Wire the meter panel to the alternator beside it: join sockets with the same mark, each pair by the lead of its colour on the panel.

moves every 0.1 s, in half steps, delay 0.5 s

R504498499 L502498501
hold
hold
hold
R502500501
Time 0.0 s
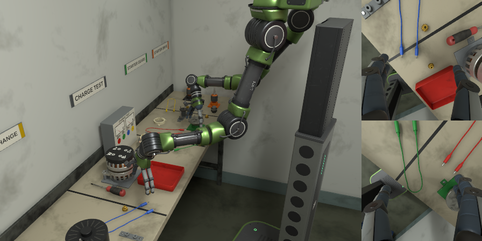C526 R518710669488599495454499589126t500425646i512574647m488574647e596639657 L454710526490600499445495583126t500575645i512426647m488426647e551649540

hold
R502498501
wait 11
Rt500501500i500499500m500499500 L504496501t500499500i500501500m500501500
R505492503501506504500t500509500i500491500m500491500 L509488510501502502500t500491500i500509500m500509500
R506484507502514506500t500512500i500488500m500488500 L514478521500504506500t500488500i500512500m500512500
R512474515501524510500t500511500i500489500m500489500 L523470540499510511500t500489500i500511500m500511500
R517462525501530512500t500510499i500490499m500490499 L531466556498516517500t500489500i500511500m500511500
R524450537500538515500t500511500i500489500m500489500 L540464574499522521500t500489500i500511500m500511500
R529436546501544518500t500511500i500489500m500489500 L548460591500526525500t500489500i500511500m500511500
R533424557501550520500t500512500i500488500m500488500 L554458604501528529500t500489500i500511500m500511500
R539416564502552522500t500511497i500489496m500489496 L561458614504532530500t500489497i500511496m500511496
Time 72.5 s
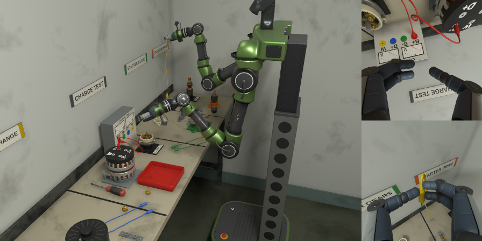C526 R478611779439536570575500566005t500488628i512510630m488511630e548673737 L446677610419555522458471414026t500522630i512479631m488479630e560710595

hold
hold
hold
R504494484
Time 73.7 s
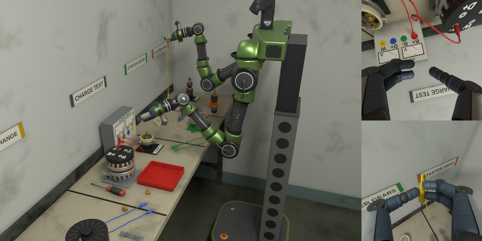C526 R479610772439536570575500566005t500488628i512510630m488511630e546672734 L446677610419555522458471414026t500522630i512479631m488479630e560710595

R502516357534472495500
R501520361538468494500 L502498499
R498522366542466493500
R494526373546462494500
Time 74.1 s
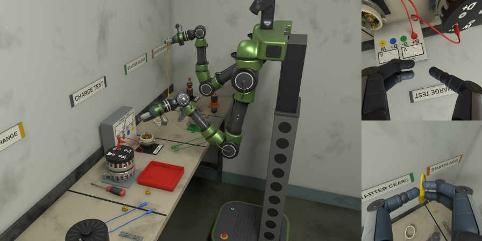C526 R480610750436533570573495569005t500488628i512510630m488511630e542675721 L446677610419555522458471414026t500522630i512479631m488479630e560710595

R490532381548458496500
R486538392550454495500
R485542403553452497500
R480548414553448497500
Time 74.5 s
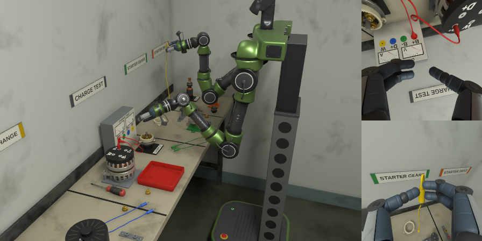C526 R479613724425521563559477578005t500488628i512510630m488511630e544682703 L446677610419555522458472414026t500522630i512479631m488479630e560710595

R477552426551446497500
R475558436548444496500
R473562445548444496500
R471566452547444496500
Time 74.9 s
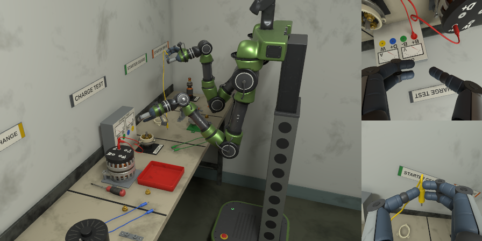C526 R477618704413508548540454579005t500488628i512510630m488511630e552689692 L446677610419555522458472414026t500522630i512479631m488479630e560710596

R468570457547444496500
R465576461545444497500
R464580466544442495500
R463586468544444493500
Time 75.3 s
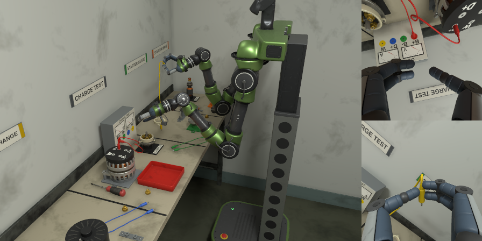C526 R471629687401499514510426566005t500488628i512510630m488511630e560696692 L446677610419555522458472414026t500522630i512479631m488479630e560710596

R463588470542444493500
R463594468541446491500
R463596468539446492500
R463600468539448492500
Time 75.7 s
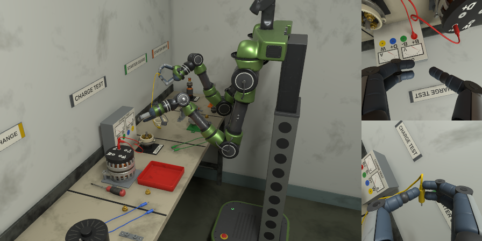C526 R465642679402502479489410542005t500488628i512510630m488511630e564698696 L446677610419555522458472414026t500522630i512479631m488479630e560710596

R463604468539450490500
R462608466539452490500
R464610464539452490500
R465610460539452492500
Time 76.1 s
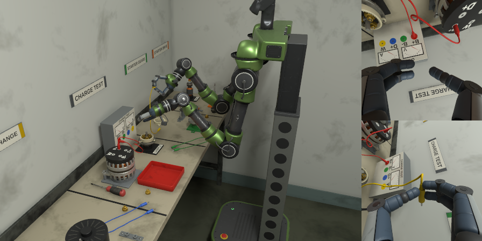C526 R458659672416516449475404511005t500488628i512510630m488511630e561696699 L446677610419555522458472414026t500522630i512479631m488479630e560710596

R467608459539454492500
R469602460537458492500
R474592463535462493500
R477578469531464494500
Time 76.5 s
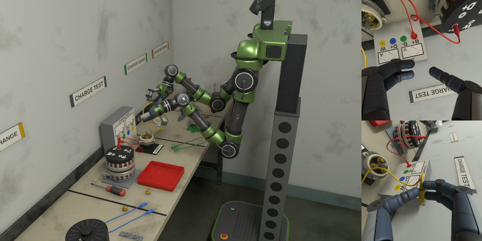C526 R451679666436535431472406479005t500488628i512510630m488511630e554692698 L446677610419555522458472414026t500522630i512479631m488479630e560710596

R481564476528468495500
R482554488520480497500
R483550498510490499500
R486542504
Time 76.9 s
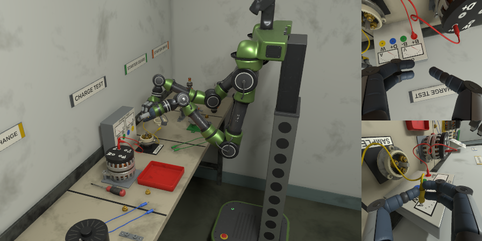C526 R445697659457552426476415453005t500488628i512509630m488511630e546684694 L446677610419555522458472414026t500522630i512479631m488479630e560710596

R489530507
R495516505
hold
R502500501
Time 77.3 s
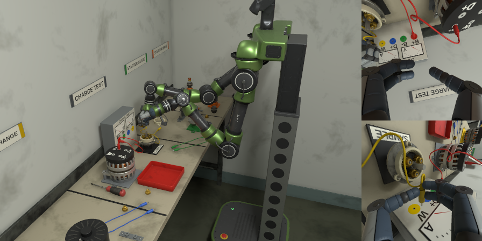C526 R441712654475566430485426435005t500488628i512509630m488511630e538676689 L445677610419555522458472414026t500522630i512479631m488479630e560710595

hold
hold
hold
hold
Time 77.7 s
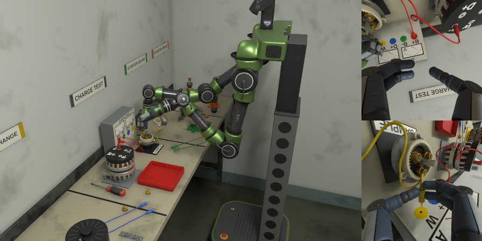C526 R439718655475567430486426434005t500488628i512509630m488511630e536674689 L446677610419555522458472414026t500522630i512479631m488479630e560710595

hold
hold
R503498503
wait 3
R495498505
R487498507
R484496508
R486496508
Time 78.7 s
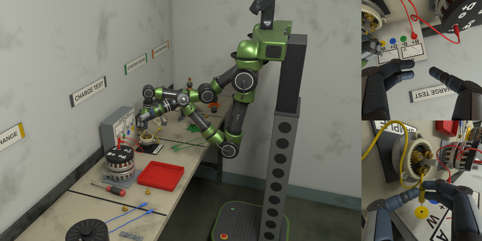C526 R439718655475567430486426434005t500488628i512509630m488511630e537674690 L446677610419555522458472414026t500522630i512479631m488479630e560710595

R489498507
R491498506
R493498506
R495498505
R493498504
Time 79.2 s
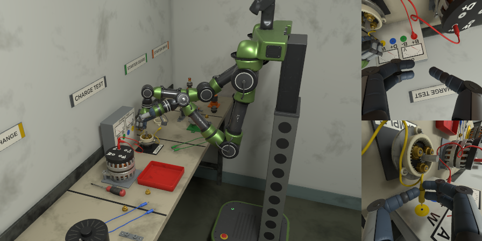C526 R437718656475567430486426434005t500488628i512509630m488511630e535671690 L446677610419555522458472414026t500522630i512479631m488479630e560710595

R493496504
R495498505
R497498505
hold
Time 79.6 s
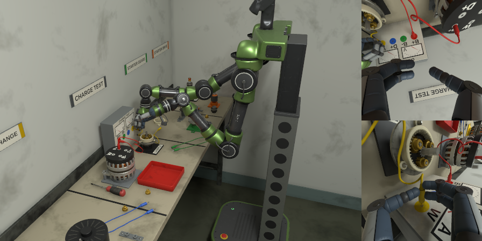C526 R434718657475567430486426434005t500488628i512509630m488511630e532668690 L446677610419555522458472414026t500522630i512479631m488479630e560710595

hold
R493496506501502502500t500511494i500492495m500490495
R488496509t500511493i500491494
R482496511501504502500m500489494
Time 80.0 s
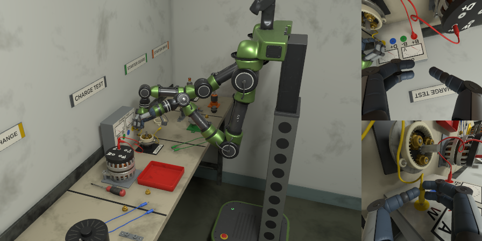C526 R433718657475567430486426434005t500488628i512509630m488511630e531666690 L446677610419554522458472414026t500522630i512479631m488479630e560710595

R482494511501504504500t500511493
R479494514502506506500i500491495
R477494514
R479496514501504504500
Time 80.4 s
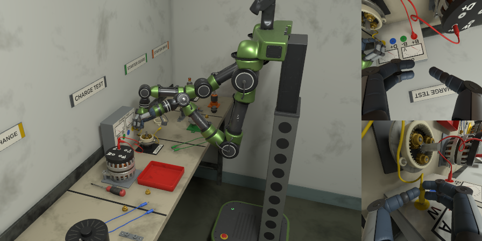C526 R433718658474567430486426434005t500488628i512509630m488511631e531666690 L446677610419555522458472414026t500522630i512479631m488479630e560710595

R484496510t500508496i500493496m500492495
Rt500505498i500495498m500494497
Rt500503499i500496498m500495497
R492496508t500501500i500498499m500497498
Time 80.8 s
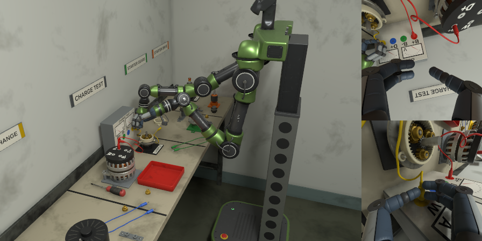C526 R431718659472567431486426434003t500489627i512509630m488510631e530664691 L446677609419554522458472414026t500522630i512479631m488479630e560710595

R497496505
R501496504i500497499
R502496501m500496498
R502496501
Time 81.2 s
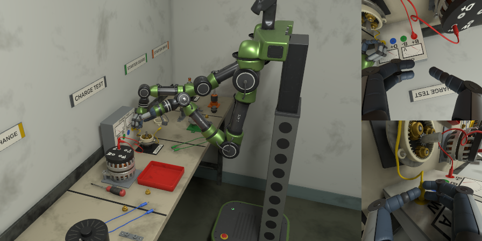C526 R430718659471567432486426434004t500489627i512510630m488511631e529663691 L446677609419554522458472414026t500522630i512479631m488479630e560710596

Ri500497499
R503498503
hold
hold
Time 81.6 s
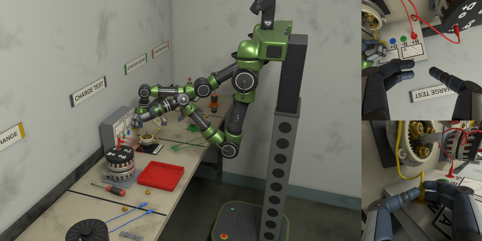C526 R430718659470567432486426434005t500489628i512510630m488511631e530665691 L445677610419555522458472414026t500522630i512479631m488479630e560710596

Ri500498499m500498499
R502498501t500501500i500499500m500499500
Rt500499500i500501500m500501500
Rt500498500i500502500m500502500
Rt500496500i500504500m500504500
Rt500495500i500505500m500505500
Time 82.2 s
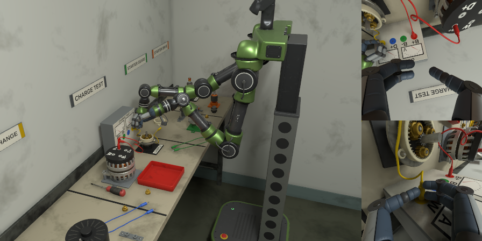C526 R430717659470567432486426434005t500489628i512510630m488511631e531666691 L446677610419555522458472414026t500522630i512479631m488479630e560710596

Rt500493501i500509500m500507500
Ri500507500
Rt500496501
hold
R505498503 L503500503
R510492508 L503504512497504497500
R516484514 L506508523492508494500
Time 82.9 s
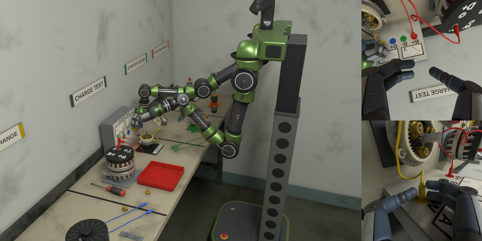C526 R430718659470567432486426434014t500484628i512515631m488516631e531666691 L445677610419555522458472414026t500522630i512479631m488479630e560710595

R524474521500504500500 L509514541487512491500
R529470525498508501500 L510520555482516488500
R534476528494524502500 L512528571479522485500
R537484532488540503500 L513534583477526483500
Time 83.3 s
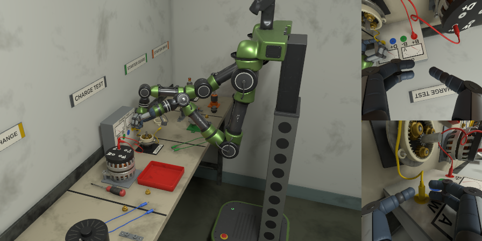C526 R430717659470567432486426434024t500479629i512521631m488520631e531666691 L446677610419555522458472414026t500522630i512479631m488479630e560710595

R546490542485556504500 L515540597472532480500
R555492552482564503500 L515544606470538479500
R562494563482568501500 L516546611470542479500
R563492568479570499500 L516548611470544479500
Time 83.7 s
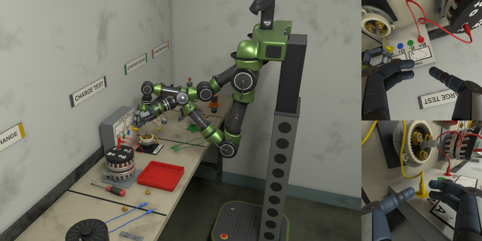C526 R434713663467567433483426435025t500479629i512521631m488520631e535672692 L447681617425562523449467420026t500522630i512479631m488479630e559709597

R564492572477570498500 L518548611470546479500
R563490575475570498500 L518548609472548478500
R561488577474568496500 L518550611472548478500
R560486580472566495500 L518552609474548478500
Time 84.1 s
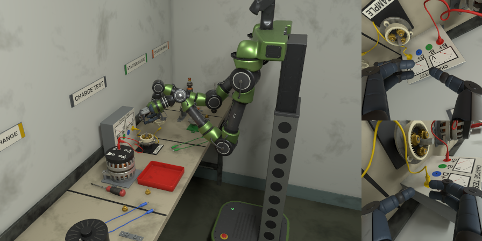C526 R442711671444560443464420451025t500479629i512521631m488520631e548686695 L449689635438575525430463439026t500522630i512479631m488479630e556709600

R560484581469566493500 L518552611474548478500
R559484584467564494500 L520552608474548478500
R558480586466564494500 L522554608474546478500
R556478587464562495500 L521554606476544477500
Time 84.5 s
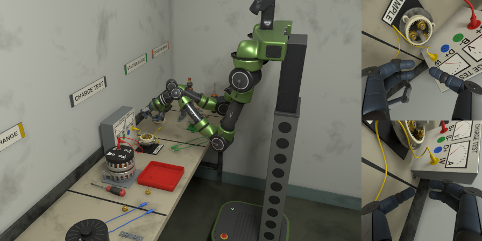C526 R453710685424554465448416483025t500479629i512521631m488520631e564698697 L452699655457587525412465469026t500522630i512479631m488479630e551707606

R556474589460560496500 L519552598476542479500
R557472591458558496500 L519548588479538483500
R557468593456556499500 L518544576481534484500
R555464593457556501500 L514540562484530486500
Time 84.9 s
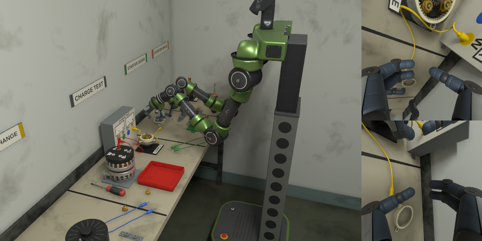C526 R462707699416553485445418517025t500479629i512521631m488520631e575703700 L455707673474594520404474499026t500522630i512479631m488479630e545703615

R555460593455554503500 L511538543487524489500
R556456595454552506500 L506540523492516494500
R558454595455550510500 L504538509497508497500
R560450594455550512500 L502532501
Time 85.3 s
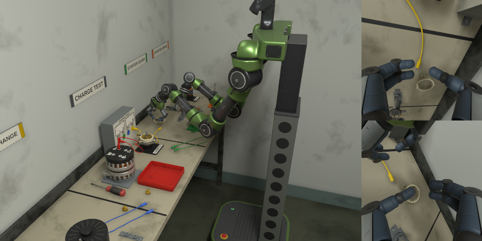C526 R472703715416554505457429555025t500479629i512521631m488520631e582706703 L459718691491599509405489528026t500522630i512479631m488479630e538697626

R559448590458548515500 L502518499
R558446586463546516500 L501508498
R555450577467540515500
R550452566471538514500
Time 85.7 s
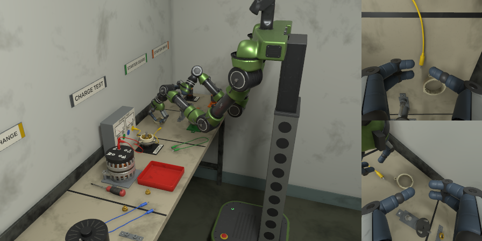C526 R483695736419556518486452586025t500479629i512521631m488520631e587707707 L461726701500600500410500544026t500522630i512479631m488479630e535693632

R543458553474534513500
R538462542478530512500
R530472529482524511500
R521480517486520508500
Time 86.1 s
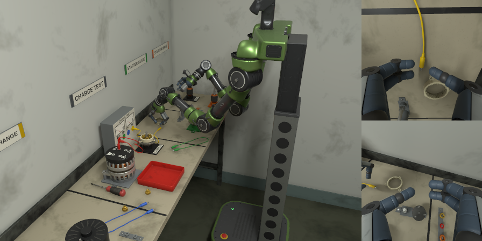C526 R494686753421555528517476596025t500479629i512521631m488520631e591707712 L461730701500600500411500545026t500522630i512479631m488479630e535693632

R512490507491514504500
R504494501
hold
hold
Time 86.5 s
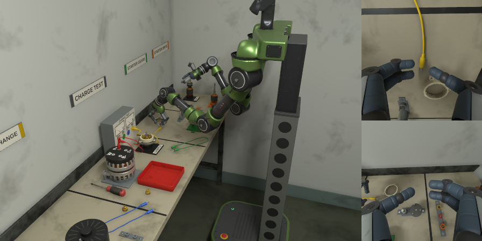C526 R501679763423554534537494593025t500479629i512521631m488520631e593707714 L461730701500600500410500545026t500522630i512479631m488479630e535693632

hold
hold
hold
hold
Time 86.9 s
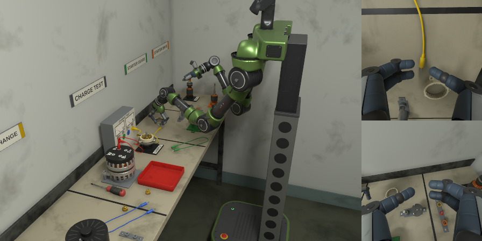C526 R503677765425554537544500590025t500479629i512521631m488520631e594707714 L461730701500600500410500545026t500522630i512479631m488479630e535693632

hold
R500498494 L499498496
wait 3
L501510496
L499524496
L499538496
L499542496
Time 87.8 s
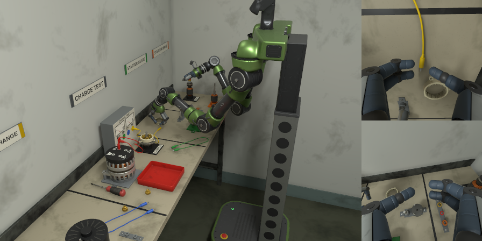C526 R503677764425554537544500590025t500479629i512521631m488520631e594707714 L461730701500600500410500545026t500522630i512479631m488479630e535693632

L501540496
L501534498
L501524498
L501518498
L501512498
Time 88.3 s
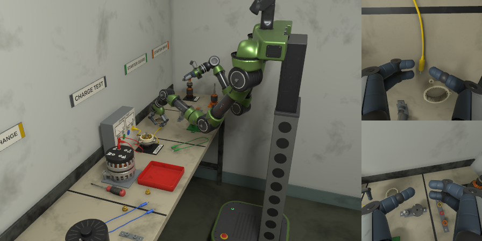C526 R503677764425554537544500590025t500479629i512521631m488520631e594707714 L461733701500600500410500545026t500522630i512479631m488479630e535694631

L501508498
L501506498
hold
hold
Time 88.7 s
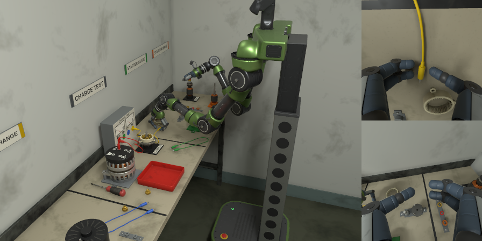C526 R503677764425554537544500590025t500479629i512521631m488520631e594707714 L461740701500600500410500545026t500522630i512479631m488479630e536694630

Lt500497501i500504500m500504500
Lt500496501i500505500m500505500
Li500505500m500505500
Lt500496500i500505500m500505500
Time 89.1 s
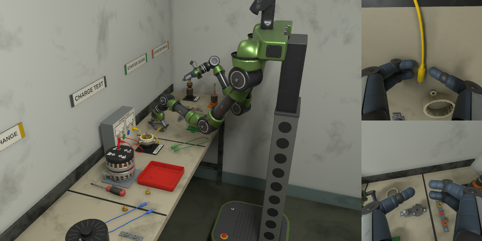C526 R503677764425554537544500590025t500479629i512521631m488520631e594707714 L461742701499600500410499545025t500521629i512479631m488479630e536694630

Lt500496500i500505500m500505500
Lt500496501i500505500m500505500
Lt500496501i500505500m500505500
Lt500501501i500505500m500501500
Li500505500m500499500
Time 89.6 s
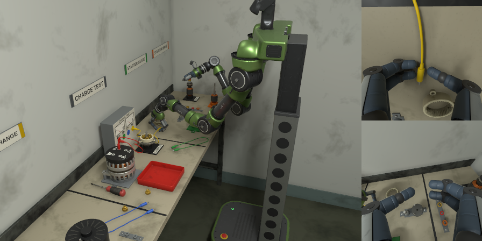C526 R503677764425554537544500590025t500479629i512521631m488520631e594707714 L460742701499600500410499545019t500518629i512483631m488483630e536694630

Lt500496498i500503498m500504498
Lt500492496i500504496m500507496
Lt500488494i500506495m500510495
hold
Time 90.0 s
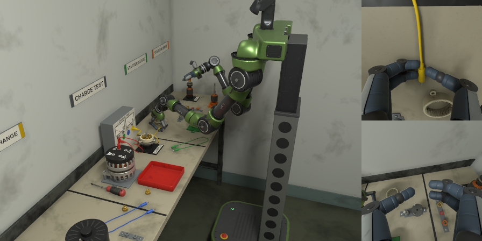C526 R503677764425554537544500590025t500479629i512521631m488520631e594707714 L460742701499600500410499545009t500514629i512489631m488488631e536694630

L503496497t500491495
L503486497
L501474498
L499460498
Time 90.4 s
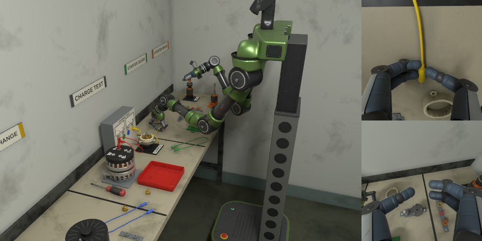C526 R503677764425554537544500590025t500479629i512521631m488520631e594707714 L461742701499600500410499545007t500513628i512491630m488489630e536694630

L501450498
L501446498
L501460498
hold
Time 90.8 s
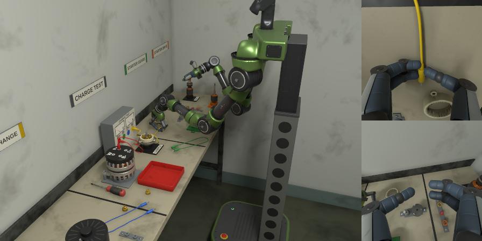C526 R503677764425554537544500590025t500479629i512521631m488520631e594707714 L461742700500600500410500545005t500512628i512491630m488489630e536694630

L501494498
hold
hold
L498478499503498497500
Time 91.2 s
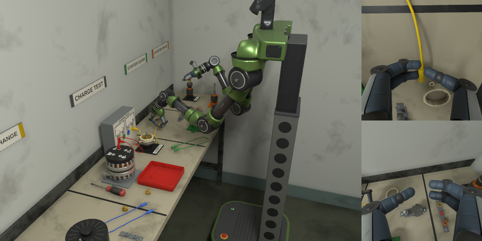C526 R503677764425554537544500590025t500479629i512521631m488520631e594707714 L461734701500600500410500545005t500512628i512491630m488489630e536694631

L494456500508492492500
L482436503518480483500
L470428506528470474500
L457422509540458463500
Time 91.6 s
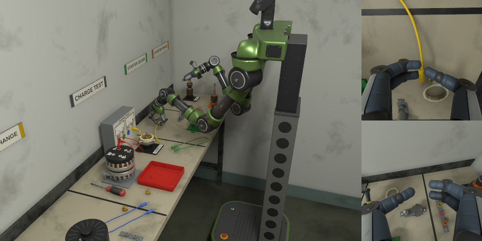C526 R503677764425554537544500590025t500479629i512521631m488520631e594707714 L461731701500600500410500545005t500512628i512491630m488489630e535693631

L447414510549448456500
L440408509553442451500
L441404505553438451500
L446400499554438453500
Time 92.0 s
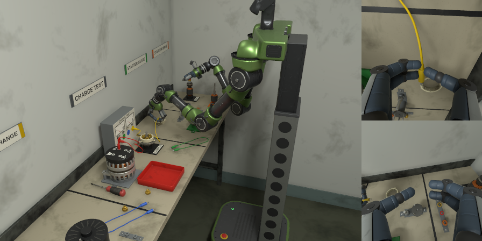C526 R503677764425554537544500590025t500479629i512521631m488520631e594707714 L460725701505600505408502540005t500512628i512491630m488489630e532692632

L451400494552436453500
L458398488552436453500
L462396483550436454500
L467394476548436454500
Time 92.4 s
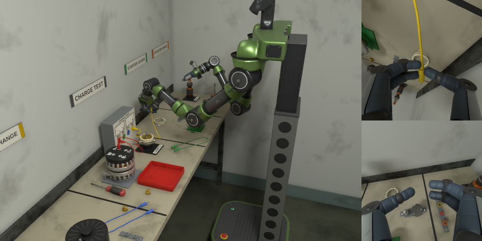C526 R503677764425554537544500590025t500479629i512521631m488520631e594707714 L451710704523590536403519514005t500512628i512491630m488489630e521684632

L472392470548438454500
L475392461546438453500
L478392456546438453500
L483396449544438454500
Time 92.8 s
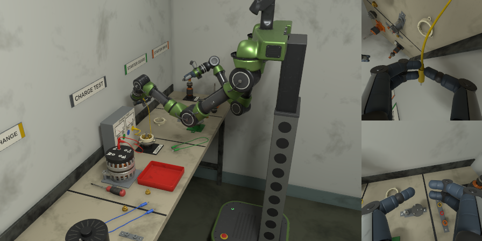C526 R503677764425554537544500590025t500479629i512521631m488520631e594707714 L441689705523561576415551485005t500512628i512491630m488489630e513681627

L485396442543440452500
L489398433543442452500
L490402422541444450500
L492408413540446448500
